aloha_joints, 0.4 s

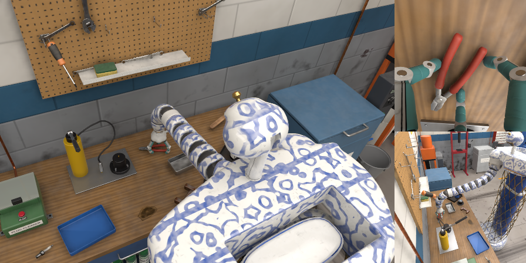R joints -25 24 13 3 7 -28 -156, 903 -114 14, 0 1 -100, -91 42 0, 75, tips 0 -44 146, 44 25 146, -36 22 146. Torso joints 704. Camera -286 442 1487, 58 -40 -71, -50 -86 8
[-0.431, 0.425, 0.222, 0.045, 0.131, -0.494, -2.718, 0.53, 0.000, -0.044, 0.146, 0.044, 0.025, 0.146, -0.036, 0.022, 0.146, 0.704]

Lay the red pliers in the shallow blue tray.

[-0.436, 0.423, 0.225, 0.048, 0.135, -0.494, -2.717, 0.27, 0.000, -0.012, 0.136, 0.011, 0.004, 0.137, -0.006, 0.001, 0.134, 0.704]
